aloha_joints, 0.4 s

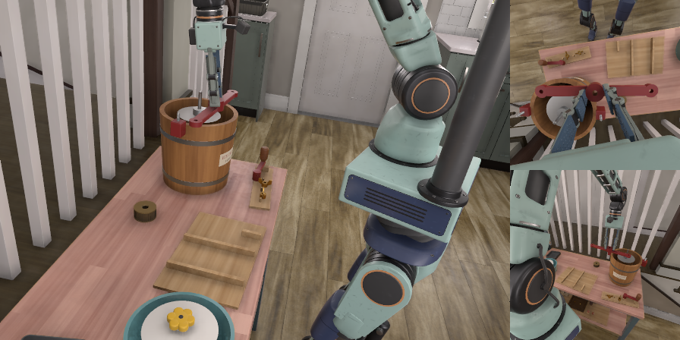R joints -29 30 -26 95 11 66 -30, 498 67 323, -13 -6 -99, -50 87 1, 38. Torso joints 440. Base. Camera -119 916 685, 43 -77 -47, -84 -54 11
[-0.509, 0.518, -0.462, 1.655, 0.191, 1.159, -0.523, 0.28, 0.440, 0.000, 0.000, 0.000]

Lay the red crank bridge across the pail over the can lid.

[-0.332, 0.701, -0.492, 1.260, 0.245, 1.371, -0.625, 0.19, 0.439, 0.000, 0.000, 0.000]
